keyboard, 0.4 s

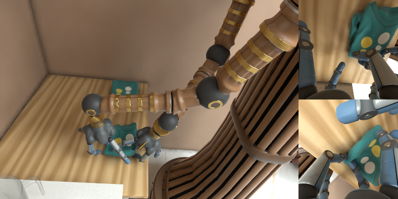R 31 811 570, -39 92 8, -13 -14 98, 6, tips 0 -14 174, 116 0 177, 1 11 173, -116 0 177. L -126 757 551, 7 99 10, 54 -12 83, 37, tips 0 28 179, 143 0 160, 0 -28 179, -143 0 160. Camera 827, 7 63 77, 99 -12 0

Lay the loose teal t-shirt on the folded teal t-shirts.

R> x6 L> d12 f22 w3 x1
